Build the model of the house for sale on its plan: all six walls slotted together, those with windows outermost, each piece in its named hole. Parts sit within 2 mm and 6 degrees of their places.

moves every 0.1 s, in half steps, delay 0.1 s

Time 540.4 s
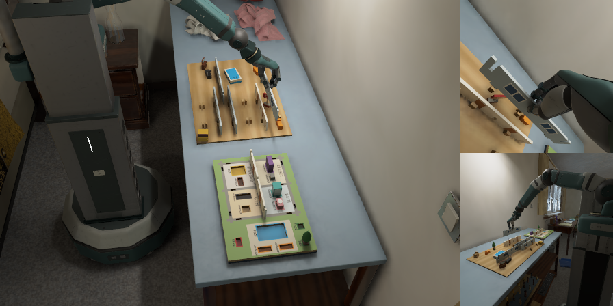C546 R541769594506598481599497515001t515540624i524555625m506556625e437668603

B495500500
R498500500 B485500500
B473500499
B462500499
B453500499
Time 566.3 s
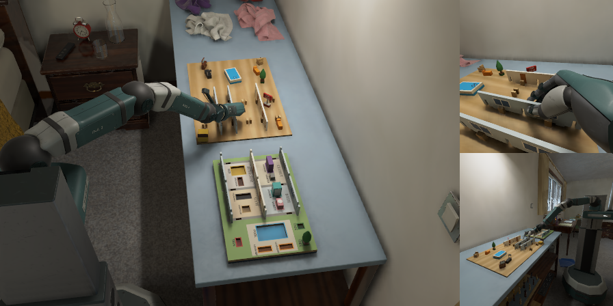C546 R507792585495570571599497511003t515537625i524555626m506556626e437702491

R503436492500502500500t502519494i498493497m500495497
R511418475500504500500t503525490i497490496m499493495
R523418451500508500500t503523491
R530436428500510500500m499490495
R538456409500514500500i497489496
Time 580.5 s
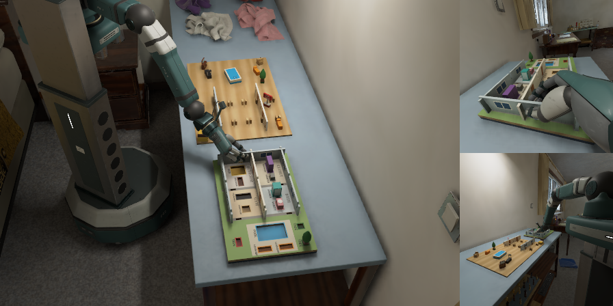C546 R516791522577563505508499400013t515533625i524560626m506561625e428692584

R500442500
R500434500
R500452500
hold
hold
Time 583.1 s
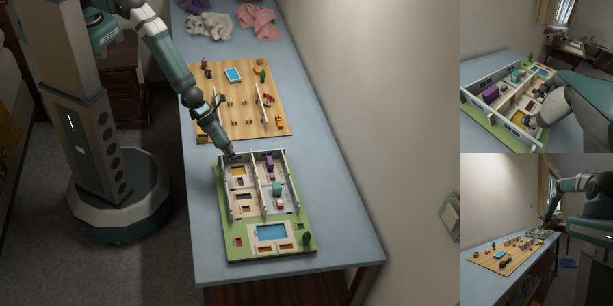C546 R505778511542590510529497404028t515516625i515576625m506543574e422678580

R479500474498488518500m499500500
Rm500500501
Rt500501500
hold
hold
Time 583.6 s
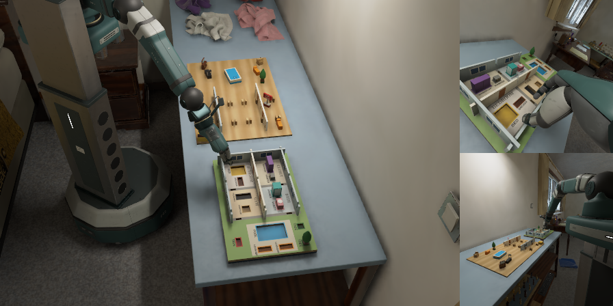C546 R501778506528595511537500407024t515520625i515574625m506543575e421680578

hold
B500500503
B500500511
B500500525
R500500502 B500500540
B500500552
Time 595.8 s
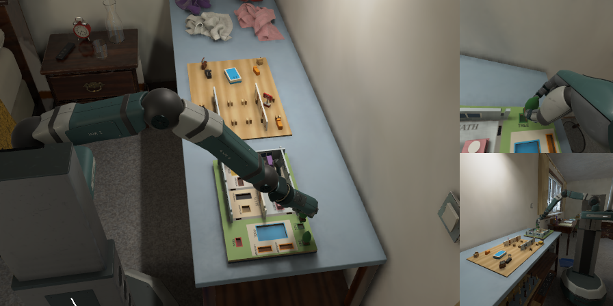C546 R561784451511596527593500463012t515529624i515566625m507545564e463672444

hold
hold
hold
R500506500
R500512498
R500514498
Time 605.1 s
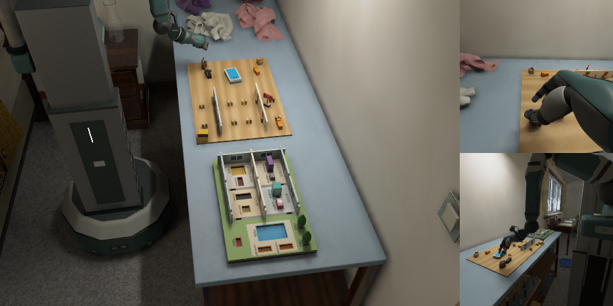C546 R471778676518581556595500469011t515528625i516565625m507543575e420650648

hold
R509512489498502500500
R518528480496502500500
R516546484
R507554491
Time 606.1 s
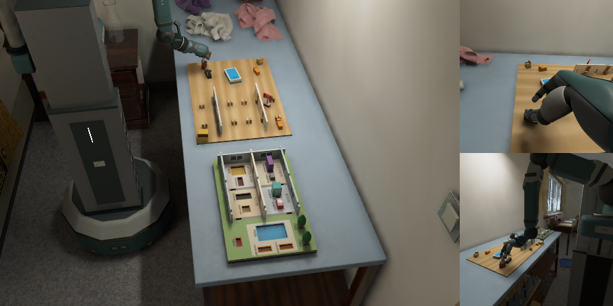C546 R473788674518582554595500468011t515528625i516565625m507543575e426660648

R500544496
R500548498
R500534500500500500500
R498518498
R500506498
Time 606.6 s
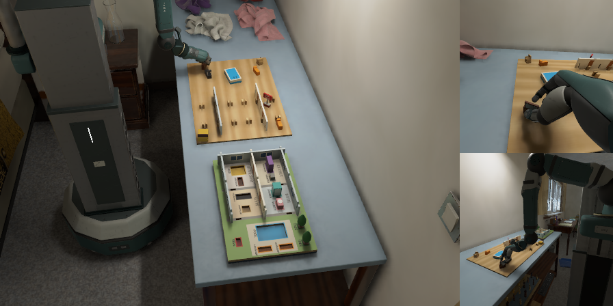C546 R473796673518582554595500468011t515528625i516565625m507543575e429667649

hold
hold
Rt500506500i500495500
hold
Rt500506500i500495500
Rt500506500i501495500
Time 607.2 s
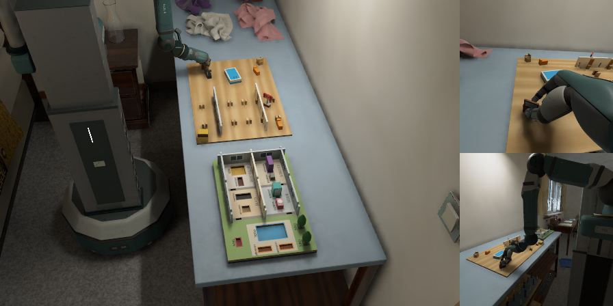C546 R473797673518582554595500468005t515532625i516561626m507543575e429668649

Rt500502499i500498499
Rm500500499
R500500500498498502500i500499499m500500498
R500500502488492503500
R502498504479482506500
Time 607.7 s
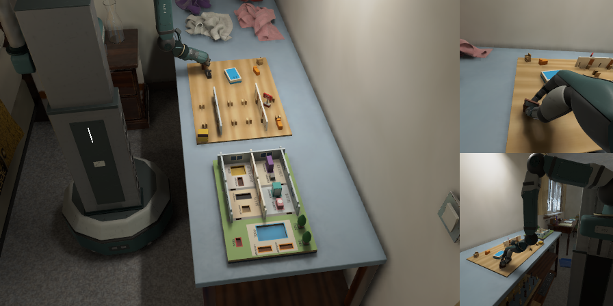C546 R473797673518582554595500468003t515533624i516560625m507543574e429668649

R504498504475478507500
R504498504474476505500
R502498504474474505500
R503498506474472503500
R503498506476472503500
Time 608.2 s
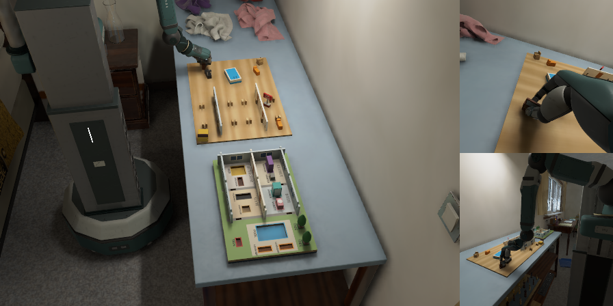C546 R473797673505592538599500487003t515534624i516560625m507543573e427663649

R500500504476472501500
R500500504478472498500
R500500504480472498500
R500500504486482500500
hold
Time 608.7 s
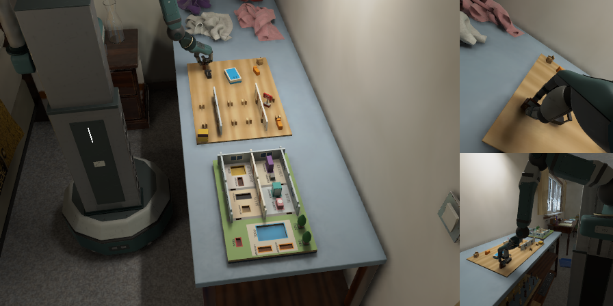C546 R474798674498598518599500511003t515534624i516560625m507543573e426661650

hold
hold
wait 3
R498500502
hold
hold
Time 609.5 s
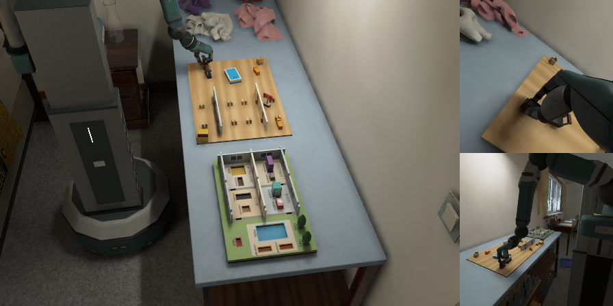C546 R473798674497599516599500515003t515534624i516560625m507543573e425661650

hold
Rt501505499i501495499m500500499
R500498500t501508498i501492498m500500497
R500482500
R500462500m500500497
R502440500m500500497
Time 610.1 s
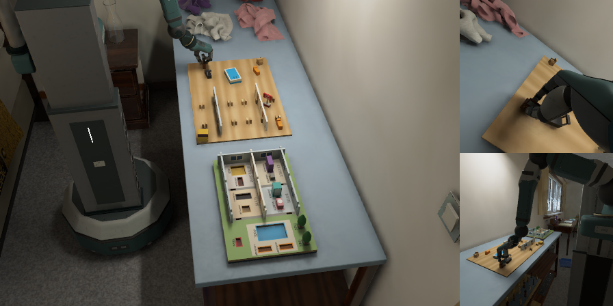C546 R473795674497599516599501515002t515534624i516559625m507544570e425660650

R504426504m500500497
R509418511500498500500m500500497
R516420520
R534444534502498498500m500500497
R546470547504498498500
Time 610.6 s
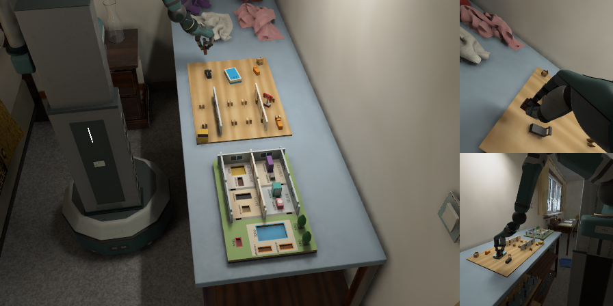C546 R476777677497599516599500516002t515534624i516559625m507544566e417646648

R534492536
R514498517m500501498
hold
hold
hold
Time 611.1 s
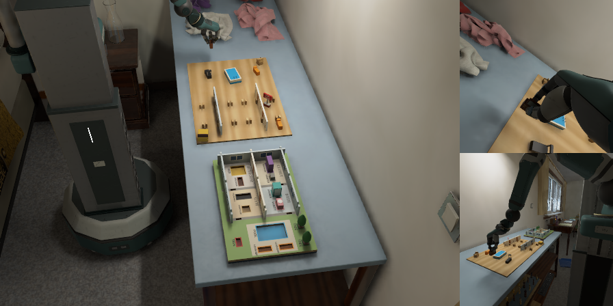C546 R482774682498598517599499516003t515534624i516559625m507545563e416646649

B500500497
B500500494
B500500493
B498500497
B494500499
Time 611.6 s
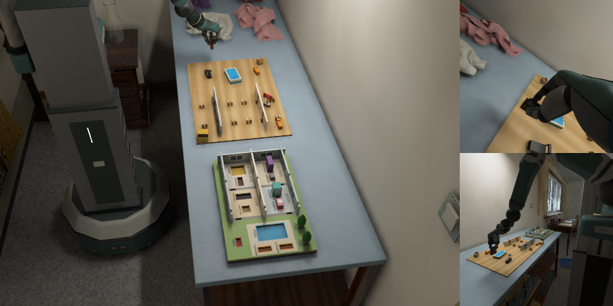C546 R483775681498598517599499515003t515534624i516559625m507545563e417646649

B487500500
B480500500
B474500500
B469500500
B463500500
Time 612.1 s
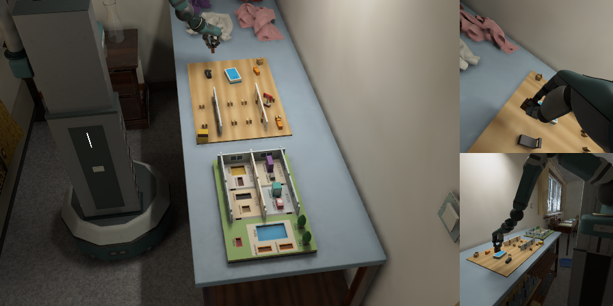C546 R484775672498598517599499515003t515534624i516559625m507545563e418646641

B457500500
B452500500
B447500500
B442500500
B438500500
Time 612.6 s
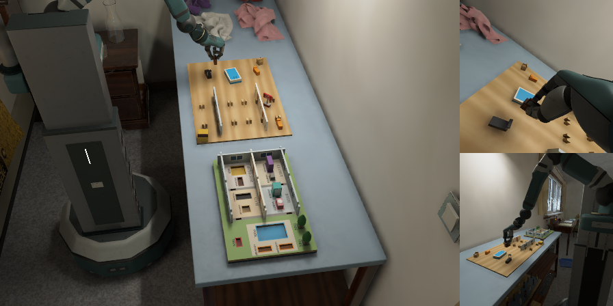C546 R488775648498598517599499515003t515534624i516559625m507545563e421646619

B434500499
B431500499
B428500499
B426500500
B424500500
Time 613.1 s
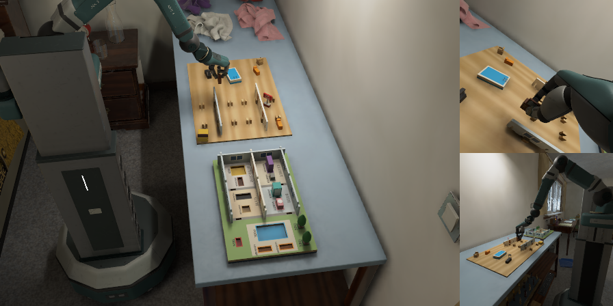C546 R493775614498598517599499515003t515534624i516559625m507545563e426646585

B422500499
B422500499
B421500499
B422500500
B422500500
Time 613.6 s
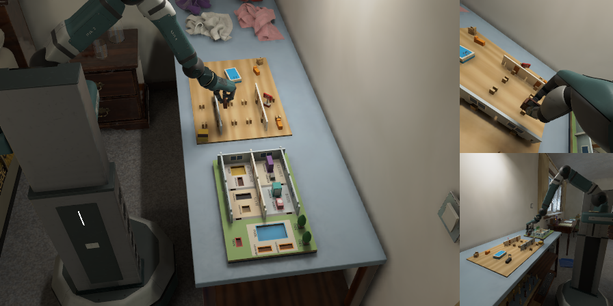C546 R499775574499598517599499515003t515534624i516559625m507545563e432646546

B424500500
B425500499
B428500499
B431500499
B434500500
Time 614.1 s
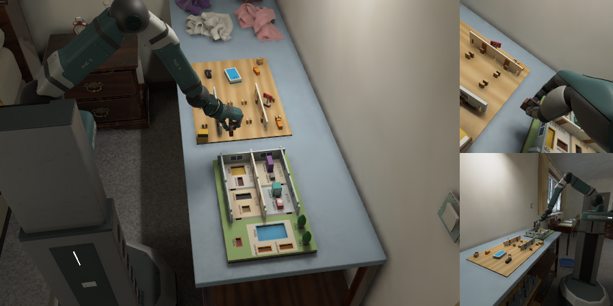C546 R505775536499598517599499514003t515534624i516559625m507545563e438646507

B437500500
B442500500
B446500499
B451500499
B456500500
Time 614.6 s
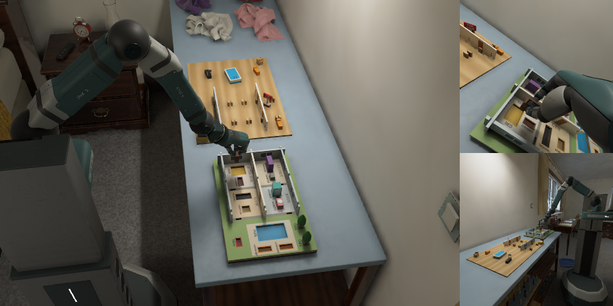C546 R509775506499598517599499514003t515534624i516559625m507545563e443646476

B462500500
B468500500
R500500502 B474500500
B480500500
B486500500
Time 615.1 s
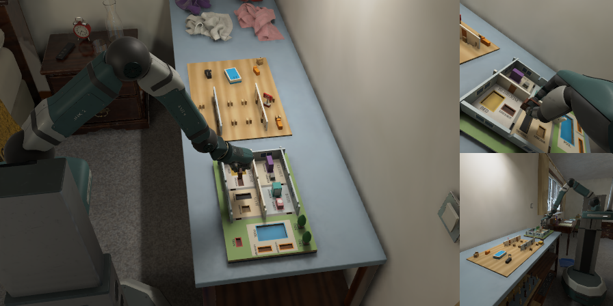C546 R512774488499598517599499514003t515534624i516559625m507545563e445646458

B492500500
hold
hold
hold
hold
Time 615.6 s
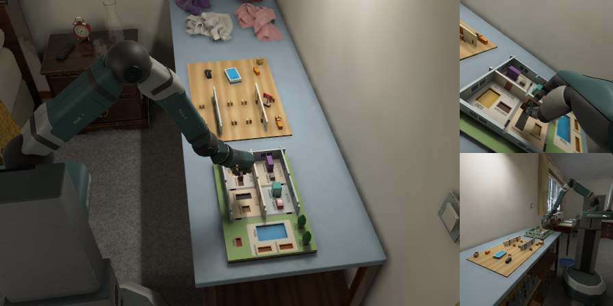C546 R512775486499598517599499514003t515534624i516559625m507545563e446646454

hold
R501500524502498500500
R501504548504496500500
R501530558504494502500
R502560554
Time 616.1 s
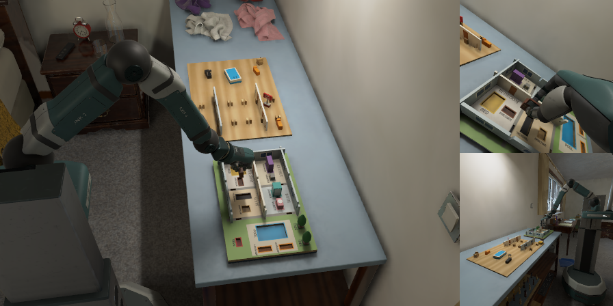C546 R512775492498598519599499516003t515534624i516559625m507545563e446647456

R502582536502498502500
R500582518502498500500
R498554504
hold
hold
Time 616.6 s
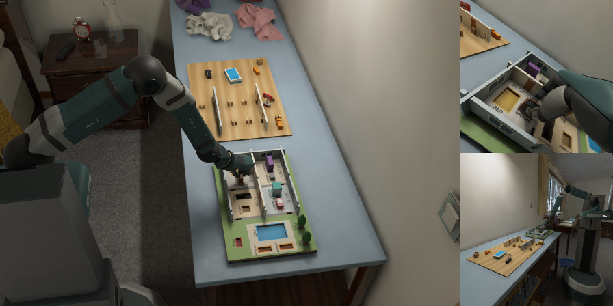C546 R513792498497598520598499518003t515534624i516559625m507545563e452661462

hold
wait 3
R502498500
hold
hold
hold
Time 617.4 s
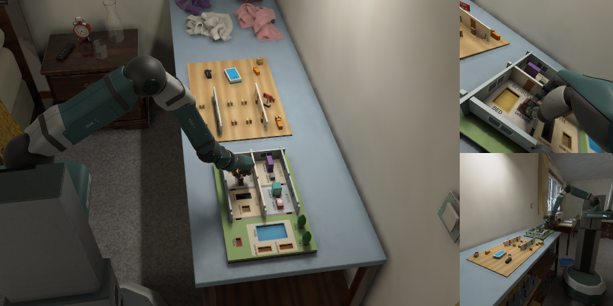C546 R513792498497598520598499518003t515534624i516559625m507545563e452662462

R498506498
R498512498
R500514500
R500512500
R500512500
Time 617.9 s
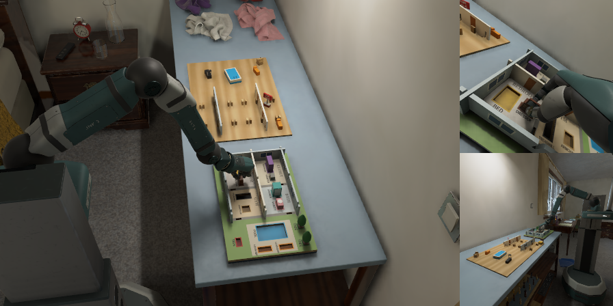C546 R513794498497598520598499518003t515534624i516559625m507545563e453663463

R500510500500500498500
R500510500500498498500i501492497
R500510500498496498500
hold
hold
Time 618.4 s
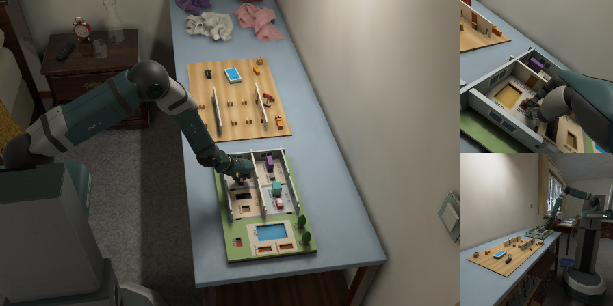C546 R513796498498598519598498520003t516534624i516559625m507545563e454665463

hold
Rt500504499i500496499
Rt500501500i500499500
Rt500498500i500502500
Rt500497500i500502500
hold
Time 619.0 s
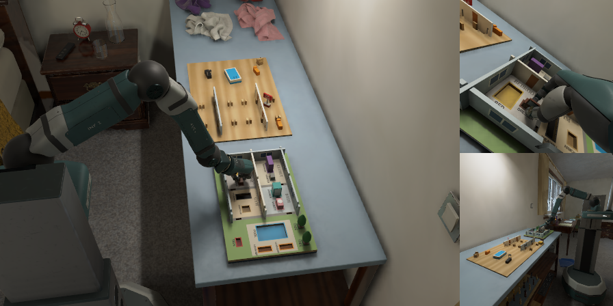C546 R513796498498598519598498520004t515533625i516560625m507545563e454666463

hold
Rt500499500i500501500m500499504
hold
R500492500i500501500m499499508
R500478500
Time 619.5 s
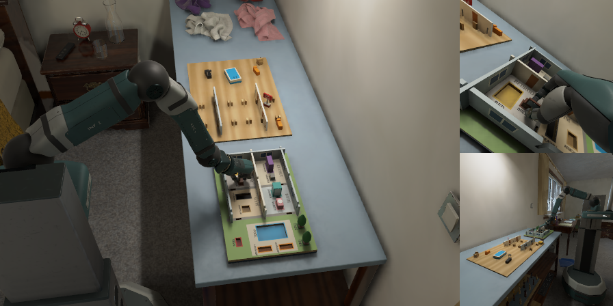C546 R513796498498598519598498520007t515531624i516562625m507544566e454666463

R500460500i500501500
R500448500m500500502
R498454500m500500502
Rm500500502
R500494500m500500502
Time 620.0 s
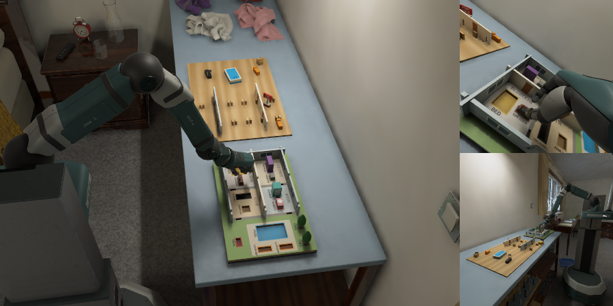C546 R513787498498598519598498520008t515531624i516563625m506543572e451658462

hold
hold
R488480519498490498500t500487500i499512500
R476464539493480495500t500481500i499518500
R468466554491472491500
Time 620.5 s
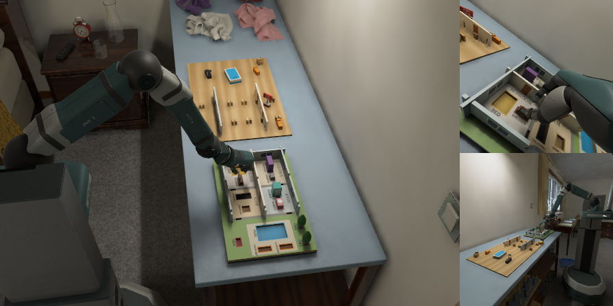C546 R512785499498598518598498522011t515529624i516565625m506543574e450656462

R464482558489468489500i500509500
R464492558487466489500
R466494558487466489500
R466494554487466487500
R468496552486466485500
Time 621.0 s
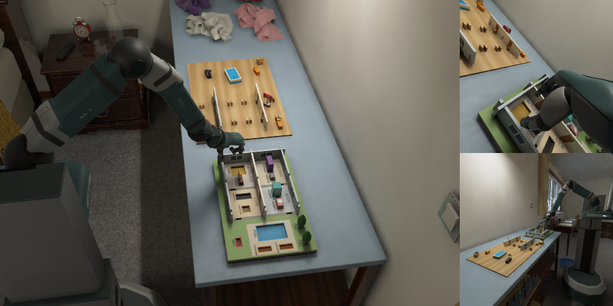C546 R505780511503600509589494545035t515512624i515581626m506543574e443652468

R469498550486466485500
R469498550488468485500
R469500548488468485500
R469500546486468485500
R469500546486468485500
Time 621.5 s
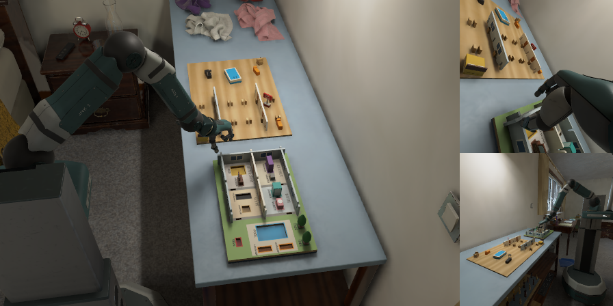C546 R497779524515599499568490572036t515512624i515582626m506543574e439653475

R469502546488468483500
R467502546488466483500
R467502548488468483500
R467504548488468483500
R467506548490468483500
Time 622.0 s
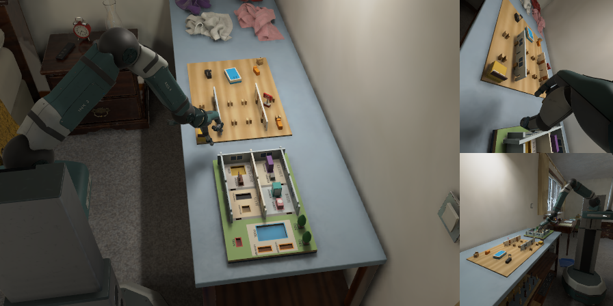C546 R490780536530595494543492590036t515512624i515582626m506543574e434654481

R465506550490468481500
R464508552490468481500
R460514557490468483500
R460522557490468483500
R464538552492472485500
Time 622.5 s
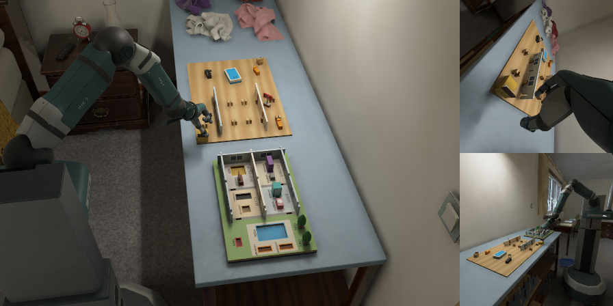C546 R482782549547588496515496599036t515512624i515582626m506543574e430657488

R469552544495478489500
R479540529
R491516511
hold
hold
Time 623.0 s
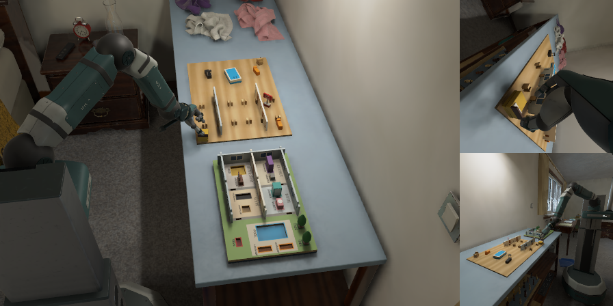C546 R477790558554584500499500600036t515512624i515582626m506543574e428666494

hold
hold
R500522500500498498500
R500542500
R500544500500498498500
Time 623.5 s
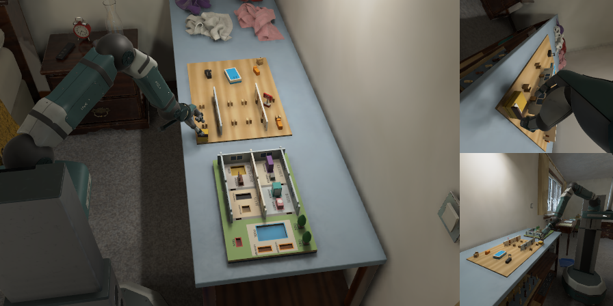C546 R476791558554584501499500600036t515512624i515582626m506543574e428667495

R500532500
R500516500
R500506500
hold
hold
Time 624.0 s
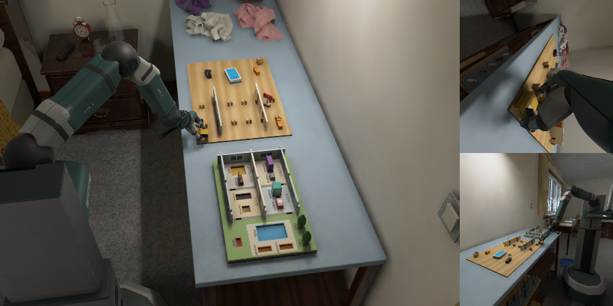C546 R477798558555583501498500600036t515512624i515582626m506543574e429673496

Rt500506500i500495500
hold
Ri500495500
Rt500504500i500495500
Rt499500500i500498500
Rm500500499
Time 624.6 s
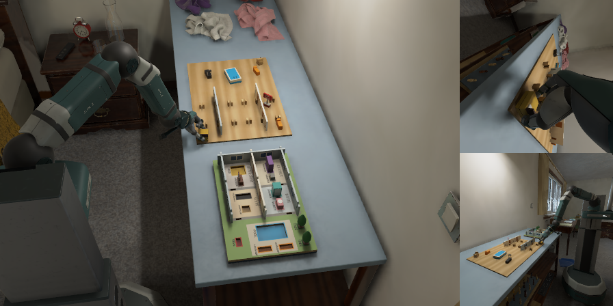C546 R477798558555584501498500600029t515516624i515577626m506543574e429673496

R500500500500502502500
R502500500501510512500t500501500
R504498502500518522500t501501500
R504498504501524526500m500500499
R504498504503526528500
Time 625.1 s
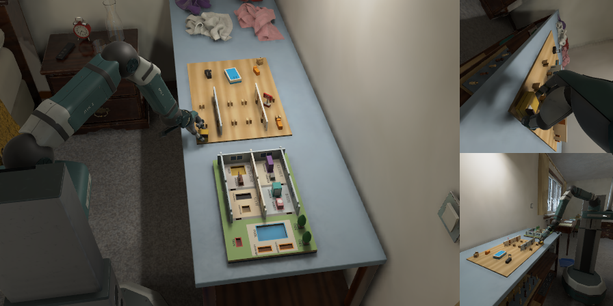C546 R477799558548587498505500600030t515515625i515577626m506543573e429673496

R504498502505528526500t500503500i500498500
R506496501505528526500
R506498499507530523500
R506498499507530523500
R504500500508530521500
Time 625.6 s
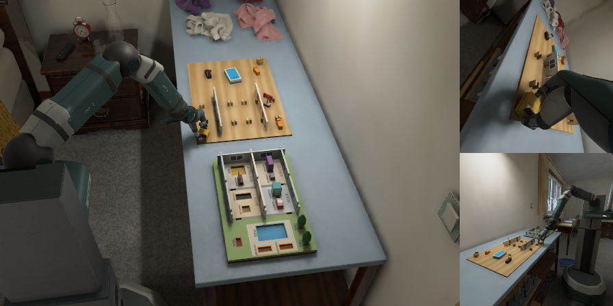C546 R477798558526596493529500596029t515516625i515577626m506543572e431672495

R504500500508530521500
R504500498510530519500
R504500498510530519500
R504500498512530519500
R504500498512532519500
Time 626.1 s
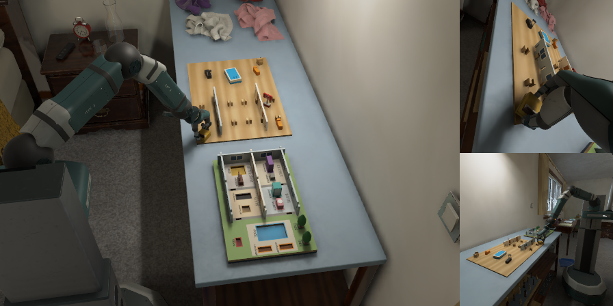C546 R477798558506600497553500585029t515516625i515577626m506543572e432673494

R504500496514532517500
R504500496516530516500
R504500496516530514500
R504500498516530514500
R502502496518530514500
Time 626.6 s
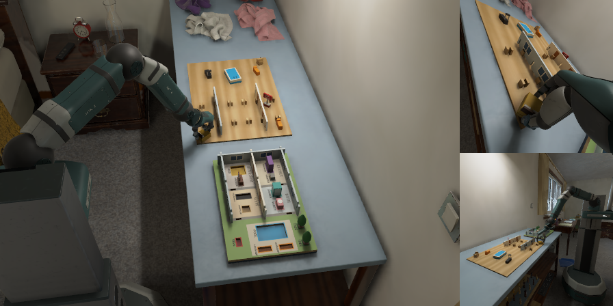C546 R478798558492599510574500567029t515516625i515577626m506543572e433673493

R502502496520530514500
R499502494521530512500
R502502496519526512500
R500502496513516507500
hold
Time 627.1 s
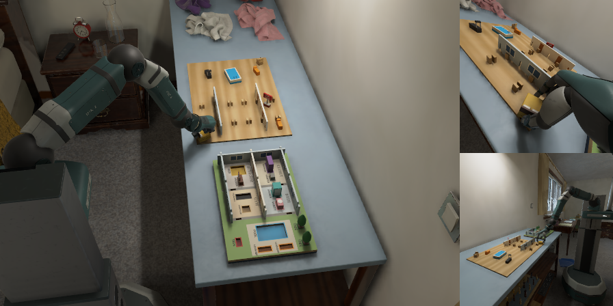C546 R478799557485594530589500545029t515516625i515577626m506543572e434673493

R500500500502502500500
hold
hold
Rt501503499i500497499
R500496498t501509499i501491499m500500499
